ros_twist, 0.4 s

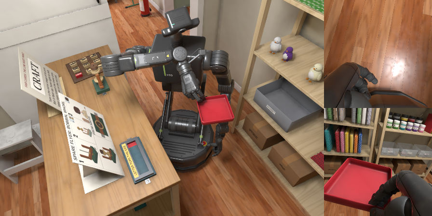R 348 171 1048, 2 47 -88, 98 18 12, 0, tips 15 39 124, 24 50 125, 7 52 124, -10 43 55, -22 42 51. L 167 240 295, 18 -71 -68, -28 -70 66, 52, tips 15 -1 125, 15 -92 126, 6 -44 74, -10 -41 66, -21 -39 59. Base. Camera 1108 224 1852, -63 -21 -75, -23 97 -8

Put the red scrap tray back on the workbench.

right_twist: {linear: {x: -0.001, y: 0.001, z: 0.000}, angular: {x: 0.00, y: 0.00, z: 0.00}}
right_gripper: {position: 0.000}
right_thumb: {thumb_x: 0.000, thumb_y: 0.000, thumb_z: 0.000}
right_index: {index_x: 0.000, index_y: 0.000, index_z: 0.000}
right_middle: {middle_x: 0.000, middle_y: 0.000, middle_z: 0.000}
right_ring: {ring_x: 0.000, ring_y: 0.000, ring_z: 0.000}
right_little: {little_x: 0.000, little_y: 0.000, little_z: 0.000}
left_twist: {linear: {x: 0.000, y: 0.000, z: 0.000}, angular: {x: 0.00, y: 0.00, z: 0.00}}
left_gripper: {position: 0.052}
left_thumb: {thumb_x: 0.000, thumb_y: 0.000, thumb_z: 0.000}
left_index: {index_x: 0.000, index_y: 0.000, index_z: 0.000}
left_middle: {middle_x: 0.000, middle_y: 0.000, middle_z: 0.000}
left_ring: {ring_x: 0.000, ring_y: 0.000, ring_z: 0.000}
left_little: {little_x: 0.000, little_y: 0.000, little_z: 0.000}
cmd_vel: {linear: {x: -0.046, y: -0.078}, angular: {z: -0.642}}
